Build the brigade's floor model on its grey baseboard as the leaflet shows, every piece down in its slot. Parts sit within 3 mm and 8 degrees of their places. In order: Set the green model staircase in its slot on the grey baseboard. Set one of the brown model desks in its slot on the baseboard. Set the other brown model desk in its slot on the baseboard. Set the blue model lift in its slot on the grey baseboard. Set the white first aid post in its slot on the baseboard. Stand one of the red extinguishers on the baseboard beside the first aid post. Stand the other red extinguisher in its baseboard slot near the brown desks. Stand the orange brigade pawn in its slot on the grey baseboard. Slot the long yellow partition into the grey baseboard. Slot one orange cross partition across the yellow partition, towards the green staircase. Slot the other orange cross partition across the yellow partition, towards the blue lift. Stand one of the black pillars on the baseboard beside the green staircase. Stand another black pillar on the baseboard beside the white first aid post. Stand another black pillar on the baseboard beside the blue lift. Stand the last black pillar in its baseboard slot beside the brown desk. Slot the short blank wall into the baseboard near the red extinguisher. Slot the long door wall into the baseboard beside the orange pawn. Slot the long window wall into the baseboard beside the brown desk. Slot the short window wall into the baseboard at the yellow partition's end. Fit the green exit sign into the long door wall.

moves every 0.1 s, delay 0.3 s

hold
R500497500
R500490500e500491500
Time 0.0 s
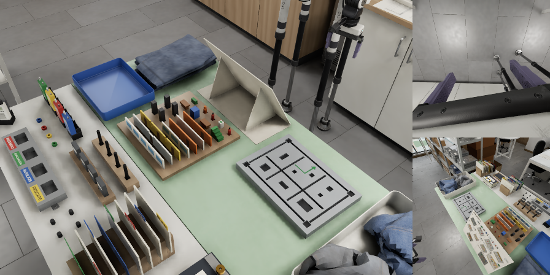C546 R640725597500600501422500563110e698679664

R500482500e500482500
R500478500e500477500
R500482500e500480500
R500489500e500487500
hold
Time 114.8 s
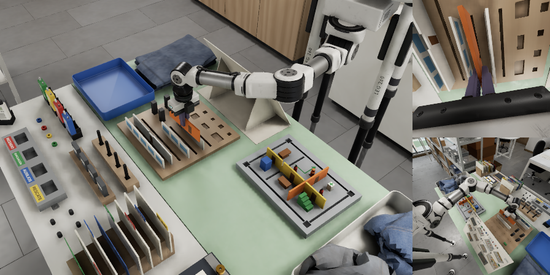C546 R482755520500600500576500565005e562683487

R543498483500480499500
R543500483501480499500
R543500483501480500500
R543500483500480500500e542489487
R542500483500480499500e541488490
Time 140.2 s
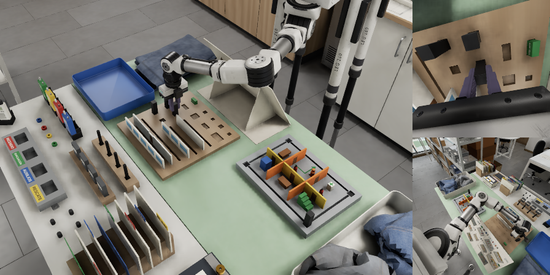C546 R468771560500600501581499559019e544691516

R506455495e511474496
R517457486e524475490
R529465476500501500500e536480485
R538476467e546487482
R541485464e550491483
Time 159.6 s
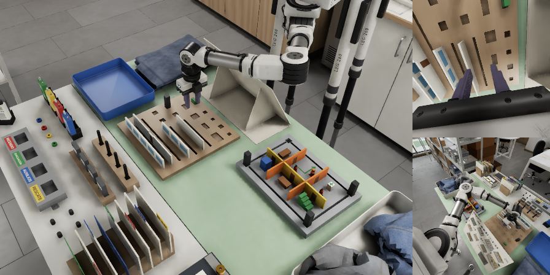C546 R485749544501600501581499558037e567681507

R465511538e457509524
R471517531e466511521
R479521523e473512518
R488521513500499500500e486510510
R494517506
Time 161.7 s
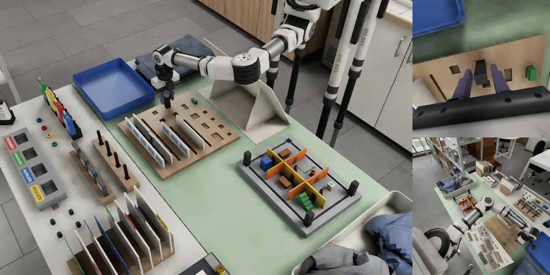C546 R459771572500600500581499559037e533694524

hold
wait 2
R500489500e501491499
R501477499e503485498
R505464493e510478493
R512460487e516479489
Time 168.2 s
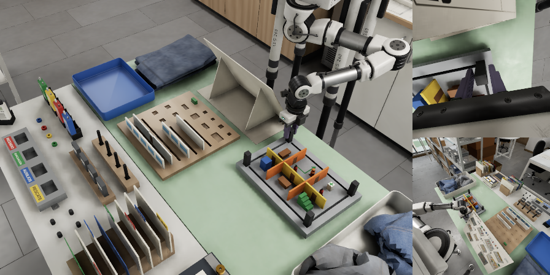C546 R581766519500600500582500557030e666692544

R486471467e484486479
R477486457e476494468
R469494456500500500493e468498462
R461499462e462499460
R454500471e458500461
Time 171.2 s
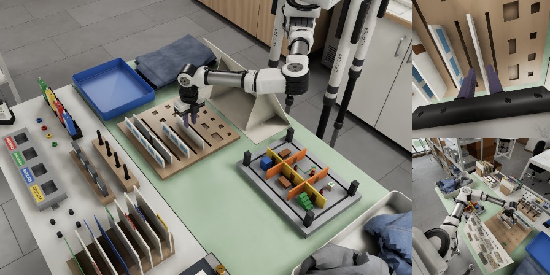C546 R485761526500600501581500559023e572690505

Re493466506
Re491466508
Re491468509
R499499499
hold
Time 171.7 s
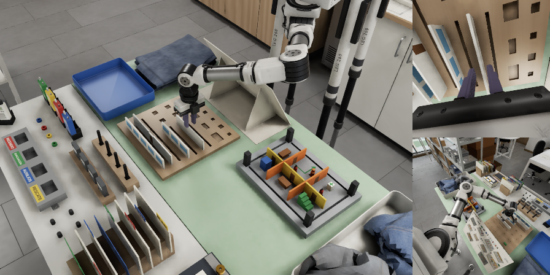C546 R485761526500600500581500559023e570679507

hold
R500509501
R500519502
R500526502e494512499
R500526501e493510500
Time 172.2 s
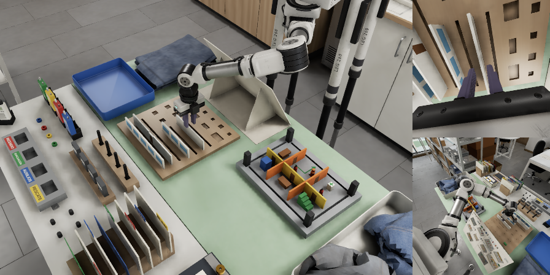C546 R485761526500600501581499559023e567671509

R500521500
R501515500
R500508500
hold
hold
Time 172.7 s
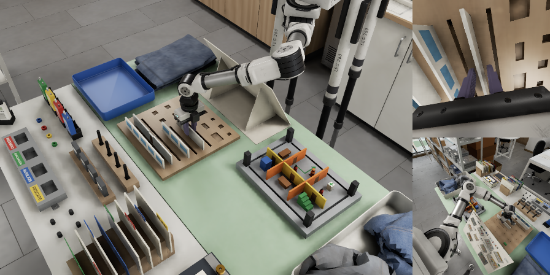C546 R485773527500600501581499559023e565676509

R500500500500500500477
hold
hold
hold
hold
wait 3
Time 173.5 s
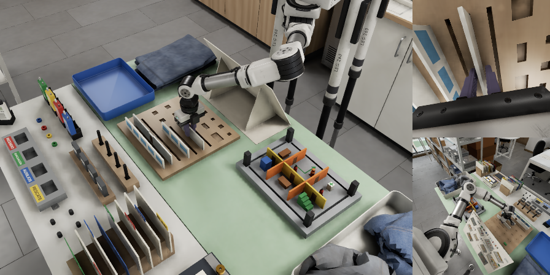C546 R485775527500600501581499559011e565678508

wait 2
R501489500500499500500
R502477499500498500500
R507465495500495500500e513478501
R514460489500491500500e521473501
R524461482500488500500e532476499
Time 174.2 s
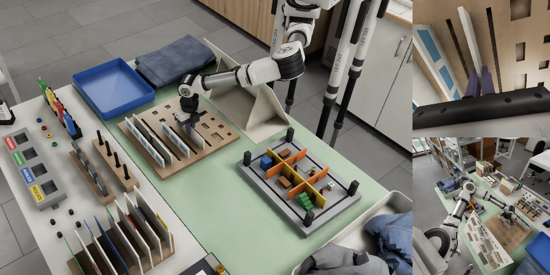C546 R485772527500600501580499560005e565677508

R533467476501485499500e543490495
R540475471501484499500e548495495
R543482468500484500500e549495498
R544488468500484500500e550505498
R544491467500484499500
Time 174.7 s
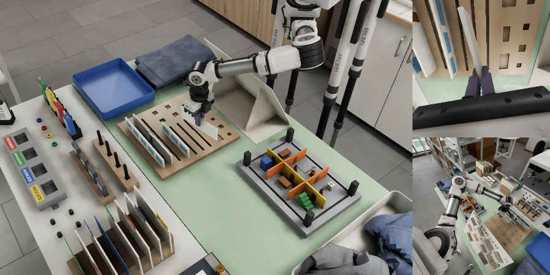C546 R497753518500600501567499574005e579667508

R544494466500483499500
R545496466500483500500e541495508
R545498467500484500500e540495510
R545499467500484500500e537497511
R545500467500484500500e534499511
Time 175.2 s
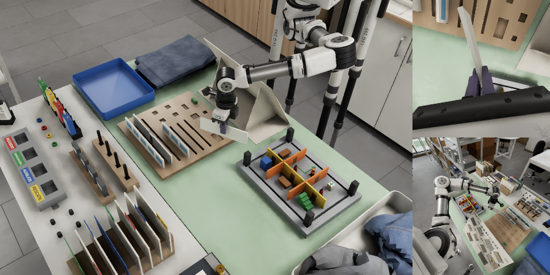C546 R519748502500600501542499591005e604667508

R545500466500484500500e531499511
R545500466500484499500e528499511
R545501467500484499500e525500511
R545501467500483500500e524500512
R545500467500483500500e522502511
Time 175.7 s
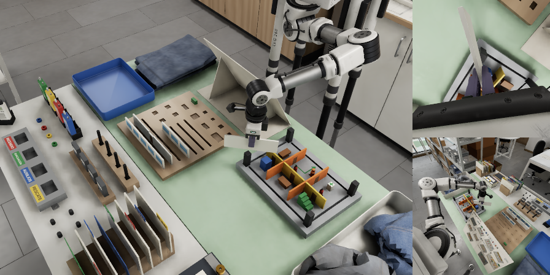C546 R543748484500600501514499599005e623666513

R545499466499484500500e519503510
R545499466499484499500e516504508
R545500467500484500500e513505506
R545500467500484500500e511505505
R546500467500484500500e508504504
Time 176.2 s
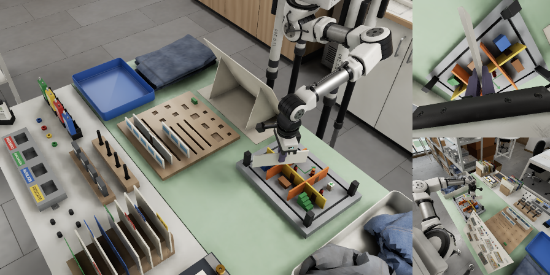C546 R566748467499600501485499599005e635667519

R545499467500484499500e505505502
R543500468499484499500e503507500
R541500469499486500500e501508498
R536501474500489500500e500508498
R529502479500492500500e498508496
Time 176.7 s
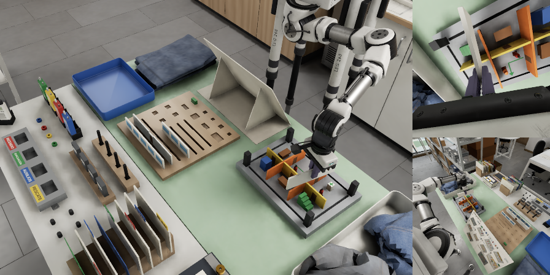C546 R589748450500600502457498590005e640670521

R518506486
R510509492499498499500
R504507497
hold
hold
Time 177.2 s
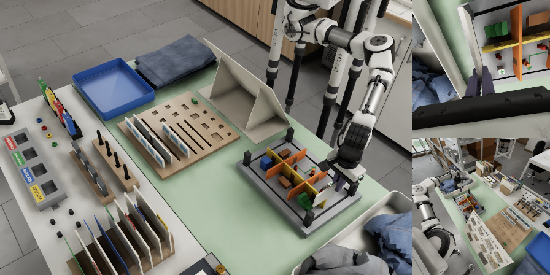C546 R604750439499600501444498583005e640674520

hold
R500503500500500501500
R501507500
R501512500
R500517500
R500524500
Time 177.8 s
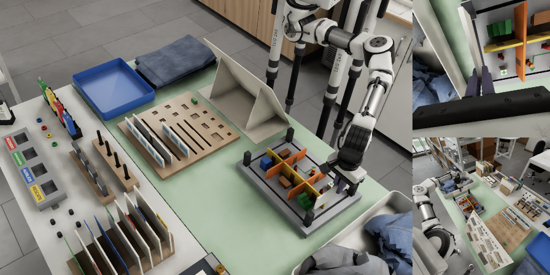C546 R605751439500600501443499582005e640675520

R500528500501500499500e496511496
R500525500
R499518500501500498500
R500513501501500498500
R501511501
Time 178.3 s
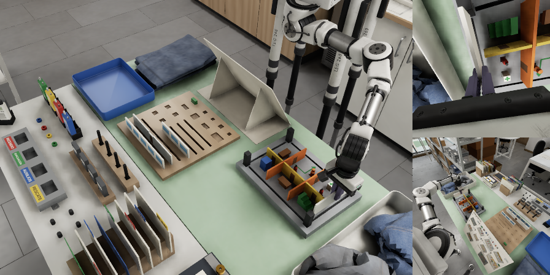C546 R605762439499600501443499582005e640681519

R501509501
R500507500
R499504499
R498503498
R498503499499500501500
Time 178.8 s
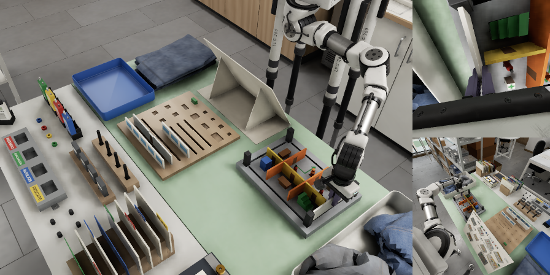C546 R605769439502600503443499582005e638684517

R500504500
R500505501499500502500
R501505501
hold
R501501500500500500500
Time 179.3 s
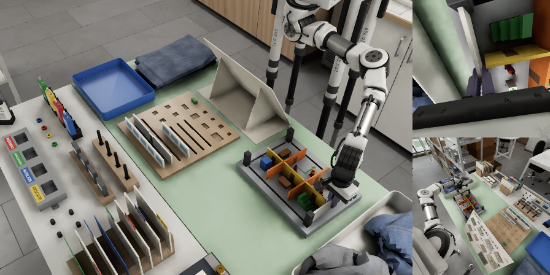C546 R605771439501600502443499582005e638686517

hold
hold
R500501500500500500511
hold
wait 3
R500500500
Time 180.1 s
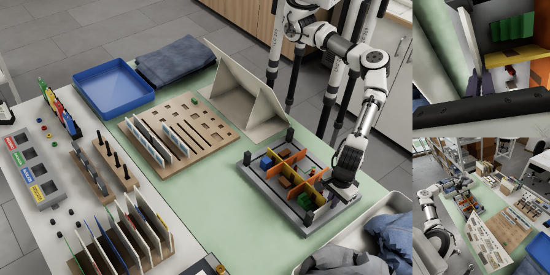C546 R605772439499600501443499582005e639687517

hold
hold
hold
hold
hold
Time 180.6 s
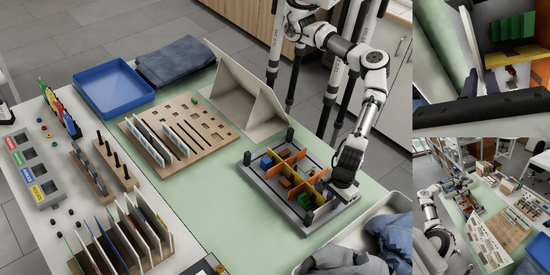C546 R605772439499600501443499582016e639687518

hold
R500489500
R499476501e501484502
R497461502500501500500e502475505
R491456505500502500500e502474506
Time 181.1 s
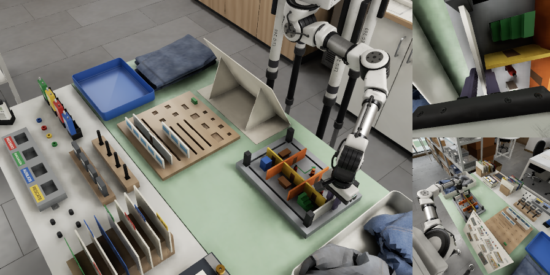C546 R605772439499600501443499582016e639687518

R475464512500506500500e499477504
R459479520500509500500e496483501
R450491525500512500500e493488498
R448497526500514500507e490491496
R448500527501515500500e486494493
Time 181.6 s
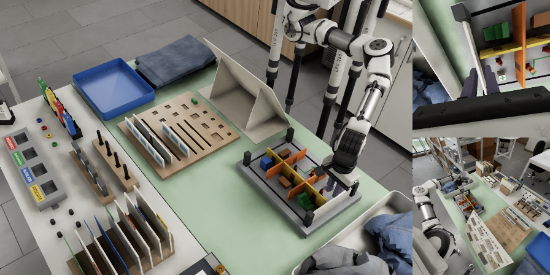C546 R600755442499600501447499585016e640676520

R448501527501515500500e485497492
R448500526500515500500e483498491
R448500526500515500500e480498490
R448500526500515501500e477499489
R448500526500515501500e475499489
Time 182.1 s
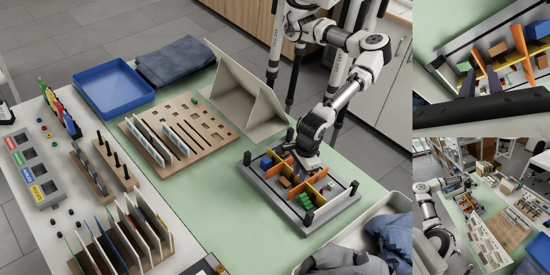C546 R574753455500600501469499595023e634672517

R448500527500515500500e473500489
R448500527500515500500e469501488
R448500527501515500500e467501489
R448500526500515500500e465502490
R448500526500515500500e464503491
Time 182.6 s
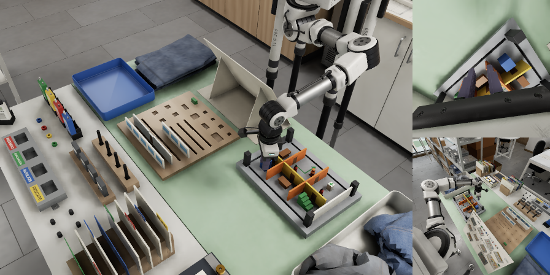C546 R547753468500600501495499600023e622671512

R448500527500515501500e462504492
R448499527500515501500e459505493
R448500527500515500500e457506495
R448500526500515500500e455506497
R448500526500515500500e455506500
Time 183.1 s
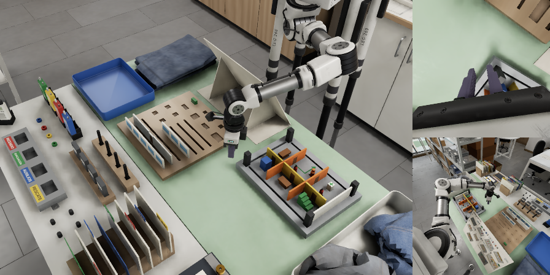C546 R520753482500600501522499597023e604672507

R448500527500515501500e454507502
R448500527500515501500e453506505
R448500526500514500500e452507508
R448500526500514500500e451508511
R448500527500515500500e453509514
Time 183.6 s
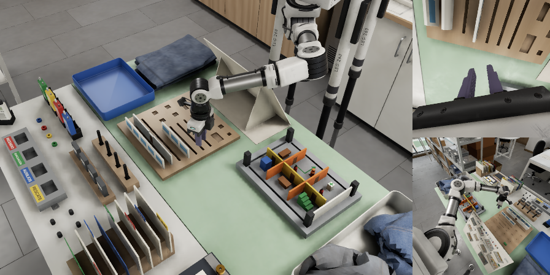C546 R493753496500600501548499588023e580675506

R449500527499515501500e452508517
R450503526499514501500e453510520
R453506524499513501500e454511522
R461512520500510500500e462514521
R470517515500507500500e471515518
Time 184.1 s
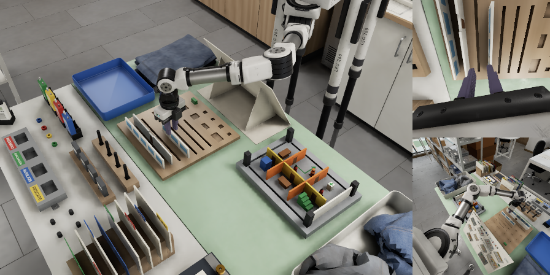C546 R466753509501600501569499572023e555679512

R482518509500504500500e482513512
R491515504500502501500
R498509501500501501500
hold
hold
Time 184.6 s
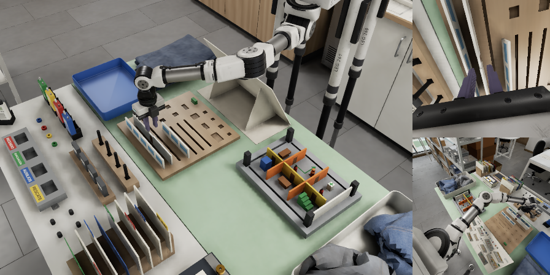C546 R448759518501600501580499560023e536686522

hold
R499510499
R499520499
R500527500
R500526500
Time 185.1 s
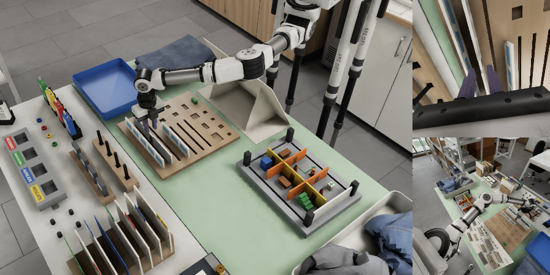C546 R448762519500600501581499559023e536688522

R500522499e497509502
R500516500
R500508499
hold
hold
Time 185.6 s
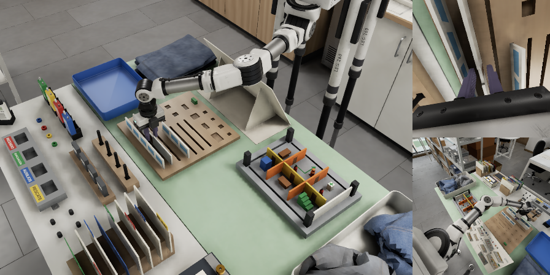C546 R447773518500600501581499559023e535694523

R500500500499500500477
hold
hold
hold
hold
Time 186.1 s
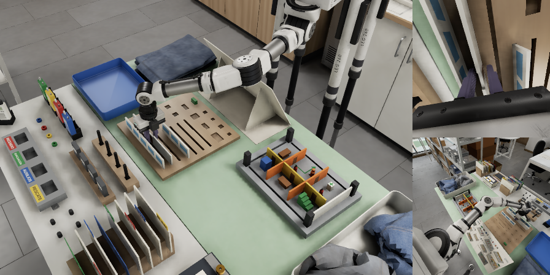C546 R447775518500600501581500559023e535695523

hold
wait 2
R501489500
R502477500
R508464498
R517459496e520474487
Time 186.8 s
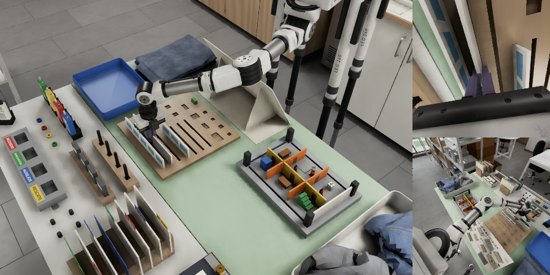C546 R447775518500600500581500559005e535695523

R529460492e529470482
R539466490501500499500
R547474488
R550480487e550482480
R553487486501501500500e551483483
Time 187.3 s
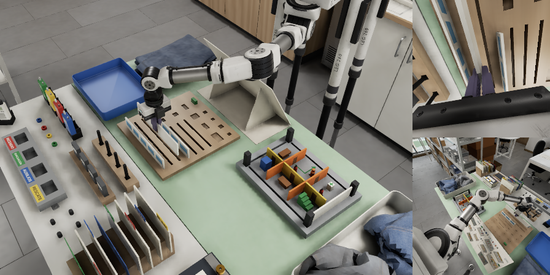C546 R456757516500600500581500559005e543684517

R554491486e552486486
R554494486e553490489
R554496486e553491492
R555498486e553494495
R555499486e553495498
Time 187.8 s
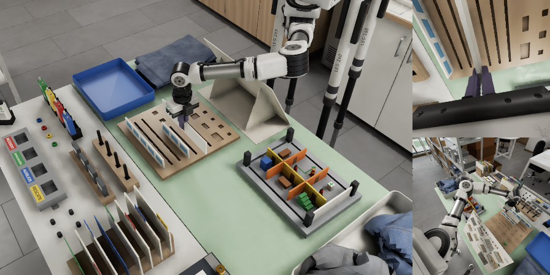C546 R483748509500600500581500558005e569675508

R555500487e552495502
R555500487e551495505
R555500488500501499500e551495508
R555500487e550495511
R555500488e549497514
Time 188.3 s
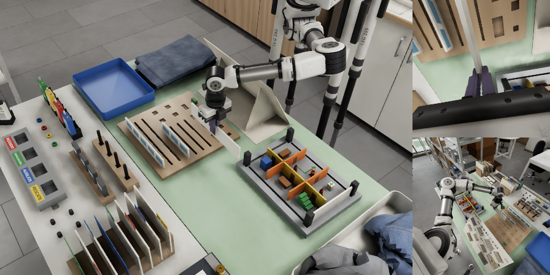C546 R511747503500600501581500558005e596671506

R555500488e548498517
R555500488e548498520
R555500488e547498523
R555500489e544498525
R555501490500501500500e541499527
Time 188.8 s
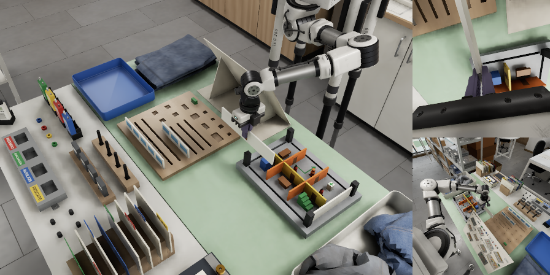C546 R539747497500600500582500558005e623669512

R555500490e540500529
R555500490e537501530
R555500490e534501531
R555500491e531501532
R554500491e527501531
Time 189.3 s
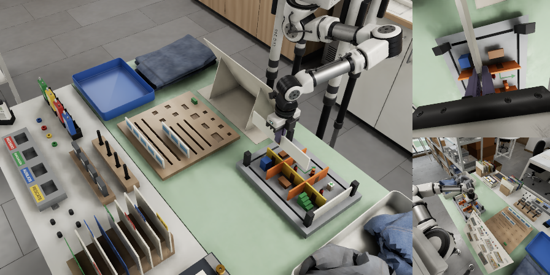C546 R568748491499600501582500557005e646669526

R551500492e523500529
R544501494
R536502496
R524506497
R514509498
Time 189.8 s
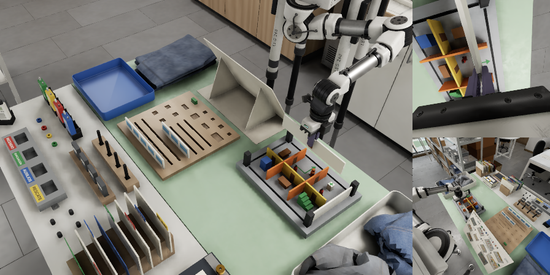C546 R595748487499600501582500557005e661669542

R505507499
hold
R500500500
hold
hold
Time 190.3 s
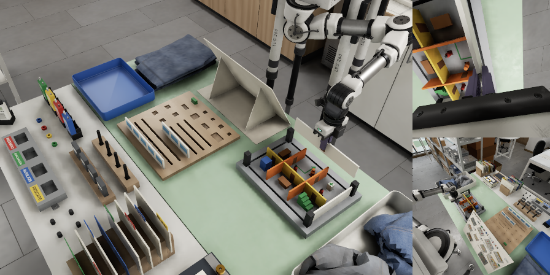C546 R604751486499600501582500557005e666672548

R500503501
R499507502501501500500
R499512501
R500517500500500499500e499505496
R500524500e499508495
R500528501e500513495
R500525501499500500500e500513496
R500518500e500507498
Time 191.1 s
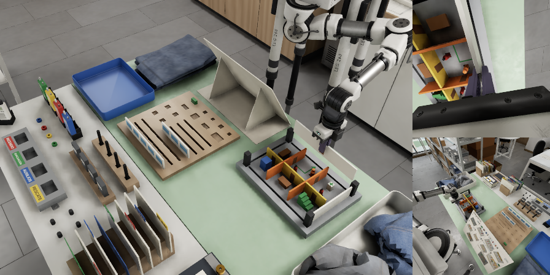C546 R604755486500600501583499556005e666674547

R500513500499500499500e500506498
R501511499499500499500e500506498
R501509499e500503499
R500507500e500503499
R499504502
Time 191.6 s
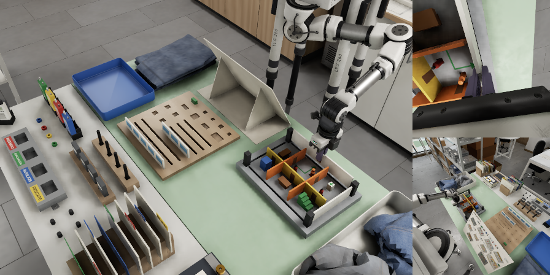C546 R604767487501600500582499557005e666679545

R499502502
R499503502
R500505501501501501500
R500506501502501501500
R500505500
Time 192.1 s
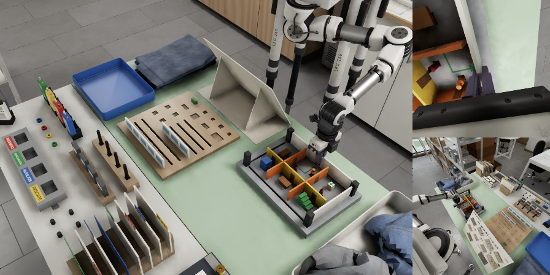C546 R604770487501600499582500557005e666681544

hold
hold
R500501501500500500511
hold
hold
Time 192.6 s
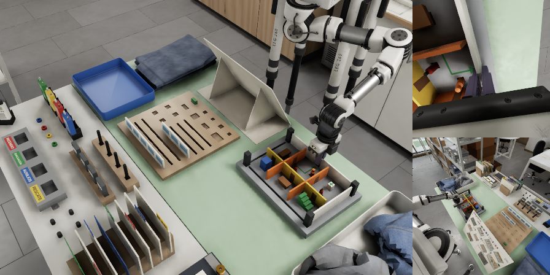C546 R604772487500600501583500556005e666683544

hold
hold
hold
R500488499
R500475499
R497461500e499478505
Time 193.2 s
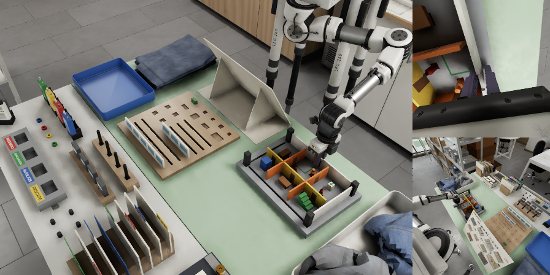C546 R604772487500600501583500556016e666683544

R491456502e497476503
R473464505e490480492
R455479508e482487479
R443492509e475494469
R441498509501499500507e471498466
